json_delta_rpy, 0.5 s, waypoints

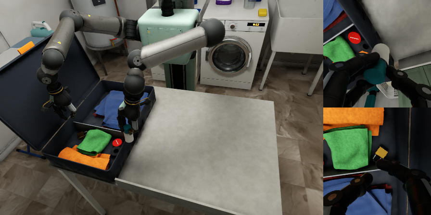R 640 -330 201, 0 -7 -100, -3 -100 7, 52, tips 0 -16 145, 23 8 146, 0 54 146, -23 49 146. L 652 -9 208, 15 -27 -95, 57 81 -14, 28, tips 0 21 144, 23 -5 145, 0 -24 147, -23 -5 146. Base. Camera 1099 368 853, -65 -30 -70, -32 94 -10

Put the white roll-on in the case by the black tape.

{"right": {"position": {"x": 0.0, "y": -0.6, "z": -0.2}, "thumb": {"thumb_x": 0.0, "thumb_y": 0.6, "thumb_z": 0.2}, "index": {"index_x": 0.0, "index_y": -0.2, "index_z": 0.2}, "middle": {"middle_x": 0.0, "middle_y": 0.4, "middle_z": 0.0}, "ring": {"ring_x": 0.0, "ring_y": 0.3, "ring_z": 0.3}}, "left": {"position": {"x": 10.8, "y": -127.3, "z": -14.9}, "rotation": {"roll": 0.1, "pitch": -0.5, "yaw": 0.5}, "grip": 0.10, "thumb": {"thumb_x": 0.0, "thumb_y": -10.0, "thumb_z": -3.0}, "index": {"index_x": 0.0, "index_y": 0.0, "index_z": 0.1}, "middle": {"middle_x": 0.0, "middle_y": 10.0, "middle_z": -3.0}, "ring": {"ring_x": 0.0, "ring_y": 2.8, "ring_z": -1.0}}}
